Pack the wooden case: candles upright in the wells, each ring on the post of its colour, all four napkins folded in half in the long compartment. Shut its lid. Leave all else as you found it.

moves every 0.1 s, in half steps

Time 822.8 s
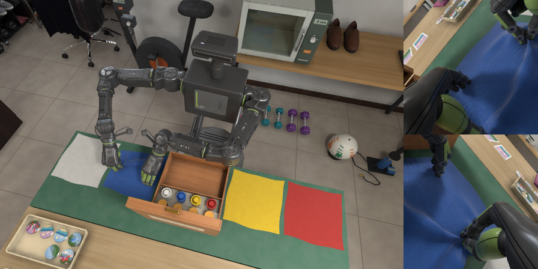C557 R407773378501600501511501401000t516542623i525550626m507549624r490543556l478542551e391719476 L447771369500600500557500582092t515507625i521400625m504400625r487399622l472400605e537722369

hold
L502502501
L502504501
L502504501
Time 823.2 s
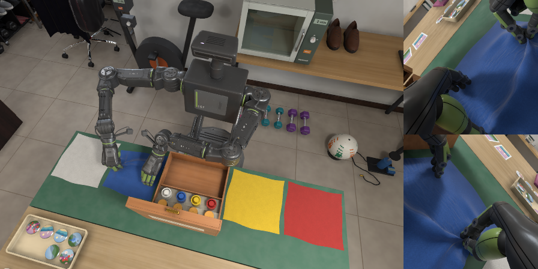C557 R407773378501600501511501401000t516542623i525550626m507549624r490543556l478542551e391719476 L447772369500600500557500582092t515507625i521400625m504400625r487399622l472400605e537722369

L502504501
L503506499
L503508499
L503510499
L502512501
Lt500499500m501498501
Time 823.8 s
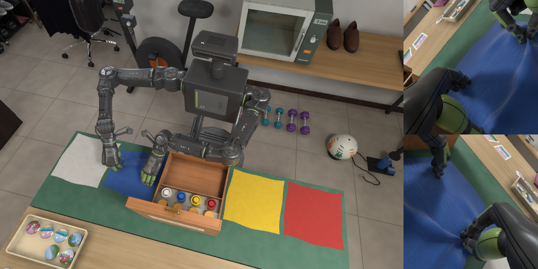C557 R407773378501600500511500401000t516542623i525551626m507549624r490543556l478542551e391719476 L447772369499600500557501582093t515508624i521400625m503401625r487399622l472400605e536723369

Lm501498501
Lt500498500
Lm501498501
Lt500488500i500511500m501511501r500510500l500509504
